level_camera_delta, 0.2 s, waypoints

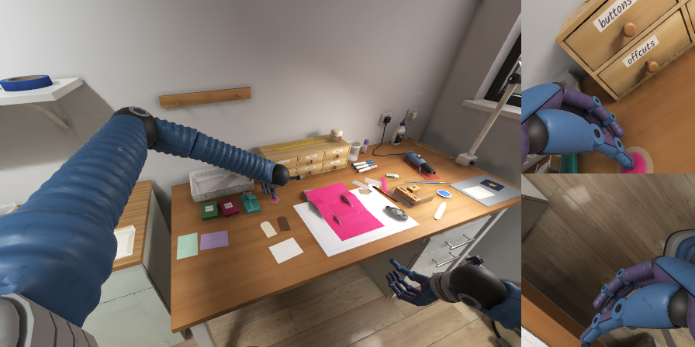R 414 641 381, -29 42 86, 14 91 -39, 29, tips 15 19 144, 23 63 142, 6 63 142, -10 64 137. L 42 656 780, 5 99 15, 40 12 -91, 21, tips 15 -24 145, 23 -59 142, 6 -59 142, -10 -60 138. Camera 677, -1 57 82, 100 2 0

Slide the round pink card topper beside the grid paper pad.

R500500500t500500500i500501499 L500504500500500500500t500500500i500500500m500500500r500500500
